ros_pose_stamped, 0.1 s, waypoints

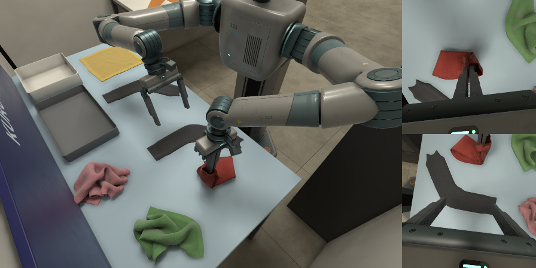R 518 -45 150, 5 34 -94, 99 -16 0, 125. L 572 187 81, 9 -2 -100, 97 -21 10, 4. Base. Camera 897 411 765, -48 -40 -79, -64 77 0
right_pose: {position: {x: 0.5176, y: -0.0453, z: 0.1504}, orientation: {x: -0.750, y: -0.638, z: -0.132, w: 0.113}}
right_gripper: {position: 0.1246}
left_pose: {position: {x: 0.5723, y: 0.1865, z: 0.0807}, orientation: {x: 0.778, y: 0.626, z: 0.030, w: 0.038}}
left_gripper: {position: 0.0044}
base: {forward: 0.0000, left: 0.0000, turn_left: 0.000}

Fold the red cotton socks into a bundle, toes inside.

right_pose: {position: {x: 0.5180, y: -0.0452, z: 0.1503}, orientation: {x: -0.751, y: -0.638, z: -0.132, w: 0.113}}
left_pose: {position: {x: 0.5335, y: 0.1954, z: 0.0717}, orientation: {x: 0.784, y: 0.614, z: 0.054, w: 0.074}}
left_gripper: {position: 0.0000}
base: {forward: -0.0004, left: 0.0002, turn_left: 0.000}
